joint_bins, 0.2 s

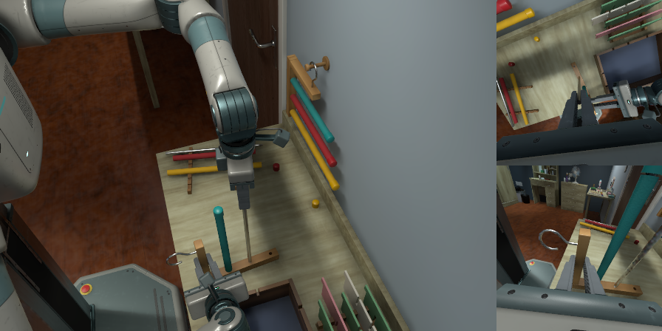R joints 2 43 -20 101 -76 74 -86, 410 -194 113, -9 89 -45, 99 10 0, 19. L joints 92 -7 -98 83 -88 82 -100, 529 -178 292, 0 0 -100, -18 -98 0, 9. Torso joints 856. Base. Camera 428 -739 1029, 14 66 -74, 96 -27 -6

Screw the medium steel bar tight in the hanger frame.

128 128 128 128 128 128 128 0 127 128 129 128 127 129 50 0 128 128 128 128
